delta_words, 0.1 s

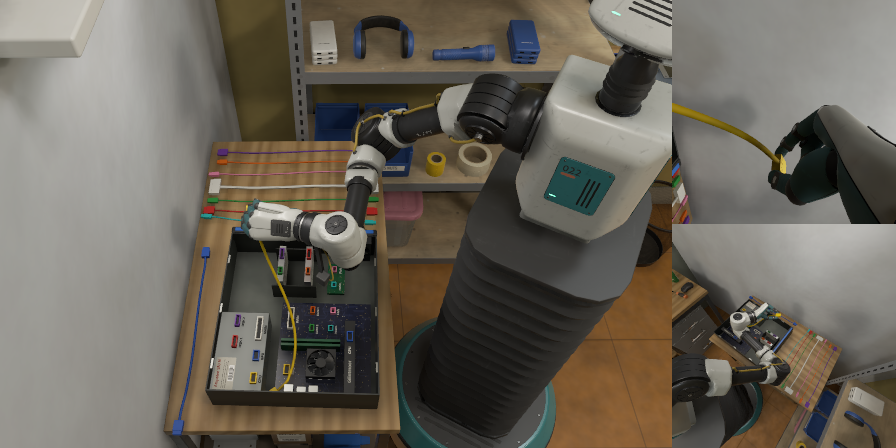R -176 952 724, -46 46 76, -89 -28 -36, 6, tips 15 32 124, 19 61 126, 7 45 63, -10 43 56, -22 42 50. Base. Camera 1215, 0 81 59, 100 0 0

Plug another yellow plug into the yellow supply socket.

R left 3 up 9 near 5 tipaway 1 tipleft 1 close 6t504524491i501477490m500500500r500500500l500500500 B500500500
